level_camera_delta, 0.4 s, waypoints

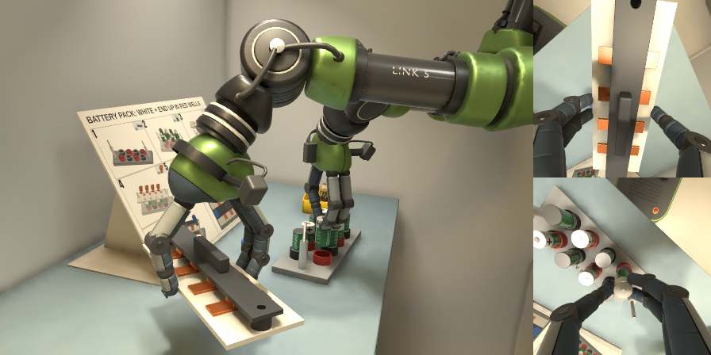R 110 253 709, 1 100 1, 42 1 -91, 17, tips 0 -18 145, 12 15 146, -12 16 147. L -52 225 437, 0 100 0, -85 0 -53, 74, tips 0 46 145, 12 -45 146, -12 -45 147. Base. Camera 348, 1 25 97, 100 -4 0

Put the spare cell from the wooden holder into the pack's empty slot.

R501533500500500500485t500509497i500493498m500491497 L500499500500500500485t500477497i500519497m500519498 B500500500
